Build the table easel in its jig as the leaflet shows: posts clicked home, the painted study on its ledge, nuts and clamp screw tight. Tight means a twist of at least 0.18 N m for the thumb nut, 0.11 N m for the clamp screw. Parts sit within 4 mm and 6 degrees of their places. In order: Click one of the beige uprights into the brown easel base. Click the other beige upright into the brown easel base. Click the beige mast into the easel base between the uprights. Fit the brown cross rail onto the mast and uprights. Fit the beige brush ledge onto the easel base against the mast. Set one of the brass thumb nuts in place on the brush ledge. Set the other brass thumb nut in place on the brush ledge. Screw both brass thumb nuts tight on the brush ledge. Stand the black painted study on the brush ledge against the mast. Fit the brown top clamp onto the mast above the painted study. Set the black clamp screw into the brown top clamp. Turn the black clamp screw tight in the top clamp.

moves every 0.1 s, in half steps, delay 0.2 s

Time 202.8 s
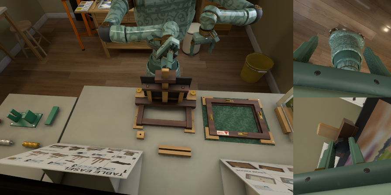C554 R506615364486518403457587522028e442606426 L563657437500600500401500486097e628619464

R500496502485520387500
R500496502485520387500e515560511
R498498502485520385500
R498498502485520393500e520558516
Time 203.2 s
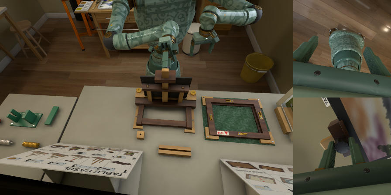C554 R506615364486518403537592512028e444619427 L563657437500600500401500486097e628619464

R498498502491512433500
R498498502497506474500
hold
hold
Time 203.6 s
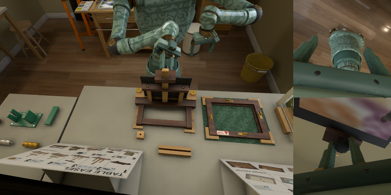C554 R506615364487518403584554498028e447631430 L563657437500600500401500486097e628619464

R500498502505492546511
R500498502510484592500e481448485
R500498502513480614500
R500500502515480615500e483434485
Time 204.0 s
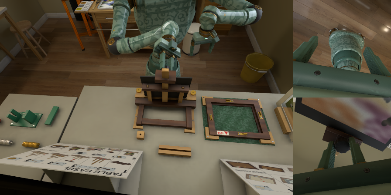C554 R506615364486517402564577505039e445626429 L563657437500600500401500486097e628619464

R500502502515482613500
R500500502515480613500e492434489
R498500500515480613500
R498500500515480615500
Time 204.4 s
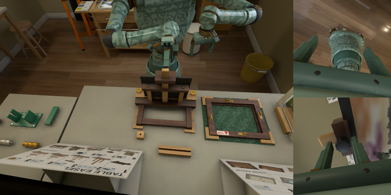C554 R506615364486517402486597519039e443613426 L563657437500600500401500486097e628619464

R500500502515480613500e502436498
R500500502515480613500
R500500502515480613500
R500500502515480613500e513438504
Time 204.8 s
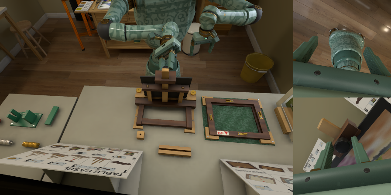C554 R506615364486517402424561521039e442603426 L563657437500600500401500486097e628619464

R500498500515482613500
R498498500515480613500
R498500502515480615500
R498500502515480615500
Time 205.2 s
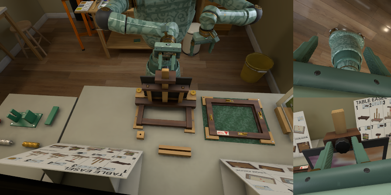C554 R506615364486517403402484511039e444590426 L563657437500600500401500486097e628619464

R500500500515480613500
R500500500513482597484
R500498502503496524500e507486503
R500500502492510440500
